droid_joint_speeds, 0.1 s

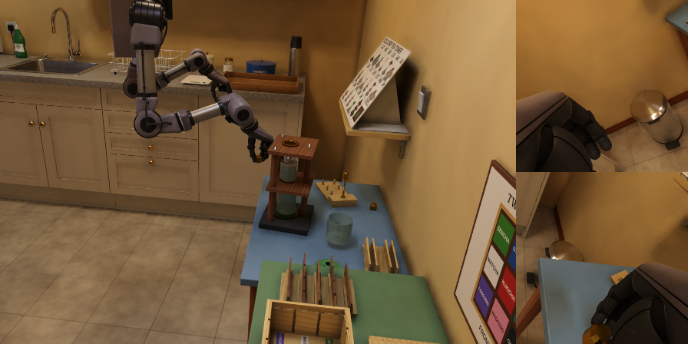R joints -7 12 115 24 -74 -24, 423 -283 171, -1 -6 -100, 88 48 -3, 18, tips 15 30 124, 22 64 125, 5 62 125, -12 42 56, -28 40 51. L joints -20 3 139 0 -80 0, 346 284 251, 2 5 -100, -100 2 -2, 31, tips 15 -24 125, 23 -70 125, 5 -69 125, -11 -40 66, -27 -37 59. Torso joints 631. Base. Camera 100 -1790 792, 19 89 -40, 98 -19 5

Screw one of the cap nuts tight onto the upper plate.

[-0.27, 1.07, 0.29, 1.13, 0.07, 0.01, 0.97, 0.000, 0.000, 0.000, 0.000, 0.000, 0.000, 0.000, 0.000, 0.000, 0.000, 0.000, 0.000, 0.000, 0.000, 0.000, 0.01, 0.04, -0.01, 0.02, 0.00, 0.02, 0.68, 0.000, 0.000, 0.000, 0.000, 0.000, 0.000, 0.000, 0.000, 0.000, 0.000, 0.000, 0.000, 0.000, 0.000, 0.000, 0.000, 0.000, 0.000, 0.00]
